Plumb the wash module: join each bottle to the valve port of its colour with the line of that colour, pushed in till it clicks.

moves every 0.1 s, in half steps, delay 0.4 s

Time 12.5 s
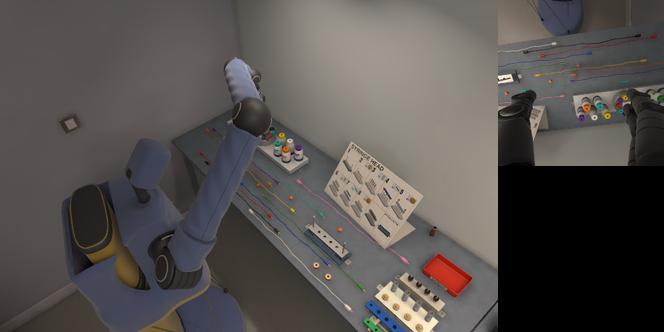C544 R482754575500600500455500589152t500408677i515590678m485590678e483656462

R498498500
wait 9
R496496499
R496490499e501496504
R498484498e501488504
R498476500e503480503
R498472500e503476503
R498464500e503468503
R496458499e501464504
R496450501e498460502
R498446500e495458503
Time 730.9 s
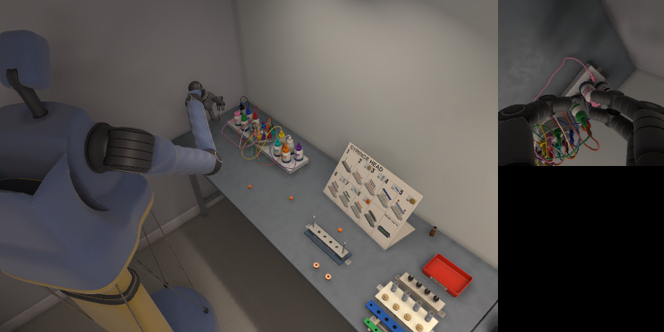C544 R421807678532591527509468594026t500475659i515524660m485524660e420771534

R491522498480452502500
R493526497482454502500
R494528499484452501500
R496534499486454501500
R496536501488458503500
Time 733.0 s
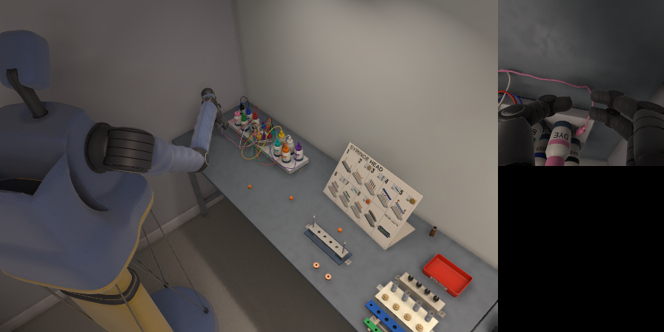C544 R418832680512598513426500567026t500475659i515524660m485524660e408768542

R501512524
R499506516503502497500
R498500511
hold
R498496500
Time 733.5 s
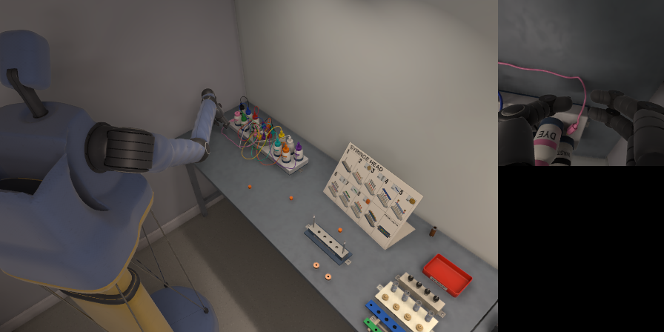C544 R419838690516597516428500569026t500475659i515524660m485524660e409759550

hold
hold
hold
R502504500509506492500
R505512503515512484500
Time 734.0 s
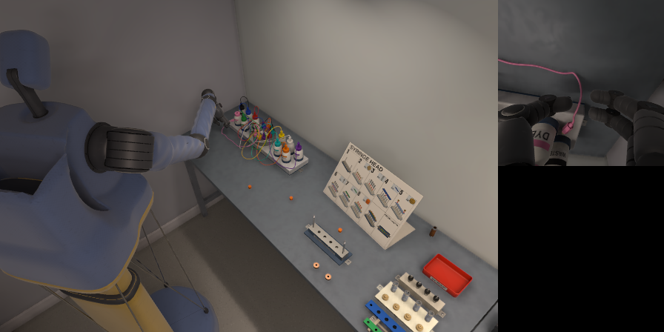C544 R420839692517597517429500570026t500475659i515524660m485524660e408758551

R504518501515514483500
R502518502513512485500t500505500i500496500m500496500
R500518500t500506500i500495500m500495500
R500510498505502497500i500495500m500495500
R498500498t500503500i500495500m500495500
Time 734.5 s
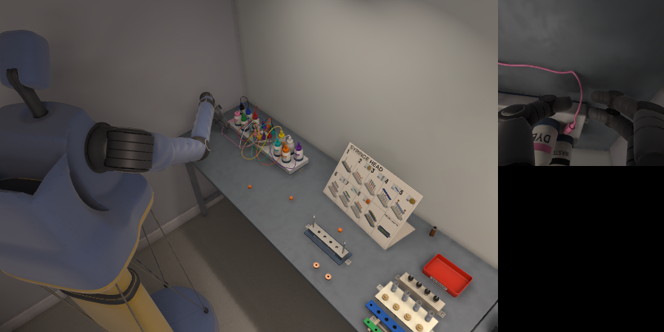C544 R421841693526594523434500575026t500475659i515524660m485524660e410760549

Rt500503500i500495500m500495500
Rt500503500i500495500m500495500
Rt500504500i500495500m500495500
Rt500504499i500495500m500495500
Rt500504499i500495500m500495500
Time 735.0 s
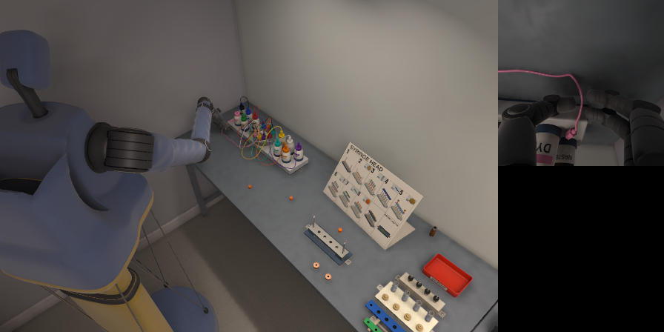C544 R421844693531591526436499577012t500482659i515516660m485516660e411761547

Rt500504500i500495500m500495500
Rt500504500i500495500m500495500
Rt500504500i500495500m500495500
Rt500505500i500495500m500495500
Rt500502499
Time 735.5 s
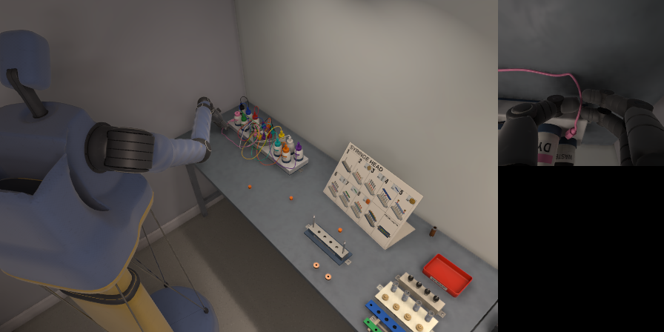C544 R421844693531591526436499577000t500488659i515508660m485508660e411761547

Rt500503498i500497498m500497498
Rt500507495i500494496m500494496
Rt500510494i500492495m500492495
Rt500510494i500492495
hold
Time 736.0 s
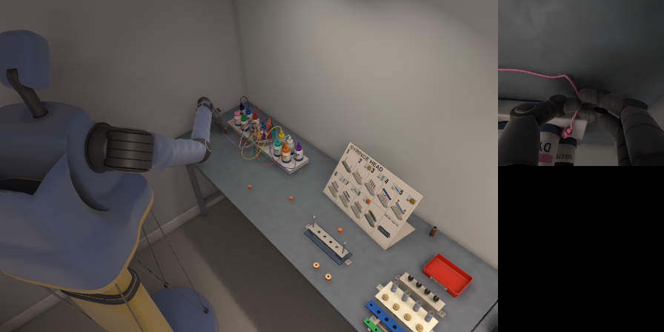C544 R421844693531591526436499577000t500489660i515505662m485506661e411761547

Rt500512492i500490494m500491494
R495496495498498500500t500518487i500485490m500485490
R490494490496496501500t500522483i500481487m500482488
R484494483495496503500
R483494479495494505500m500482488
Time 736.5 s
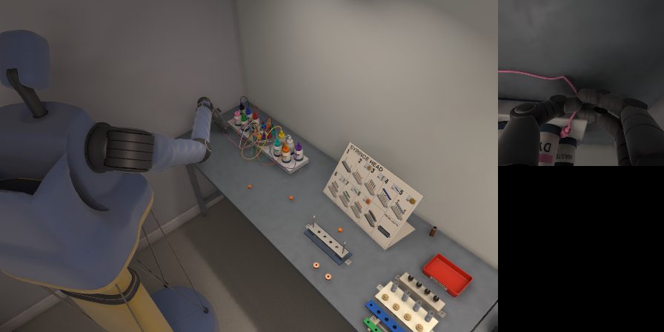C544 R421844693531591526436499577000t500490660i515505661m485505661e411761547

R481492478493494508500
R480494476493494508500
R478494476495494505500
R478496474495494505500
R480496474495494505500
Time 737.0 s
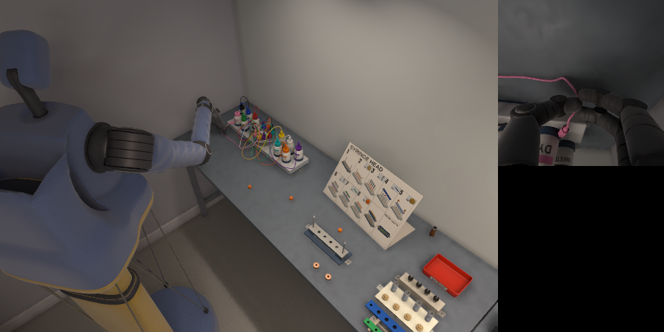C544 R418844689526594523432500574000t500490659i515505661m485505660e410765544

R480494476497496503500
R480496476497496503500
R482498475497496503500
R482498475497498503500
R482500471497498503500
